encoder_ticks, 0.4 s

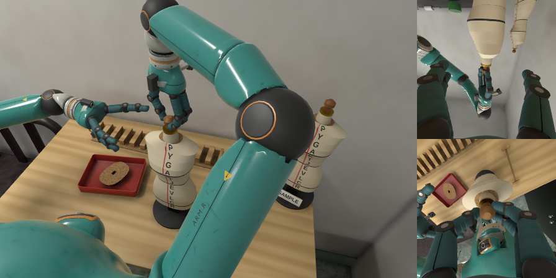R joints 155 53 -111 89 142 -90 164, 404 -88 398, 0 0 -100, -34 -94 0, 18, tips 0 -18 145, 12 17 146, -12 16 147. L joints 65 70 -43 115 -16 36 14, 409 29 337, -5 -100 0, 100 -5 1, 126, tips 0 75 146, 12 -74 147, -12 -74 146. Torso joints 468. Base. Camera -56 -313 834, 69 19 -70, 31 -95 5
3814,2656,781,3059,3661,1020,3918,18,0,-18,145,12,17,146,-12,16,147,2789,2846,1556,3360,1871,2462,2212,126,0,75,146,12,-74,147,-12,-74,146,468,0,0,2048

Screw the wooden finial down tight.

3788,2664,822,3060,3638,1004,3792,21,0,-21,145,12,19,146,-12,19,147,2790,2845,1555,3360,1871,2462,2212,126,0,74,146,12,-73,147,-12,-74,146,469,0,0,2048
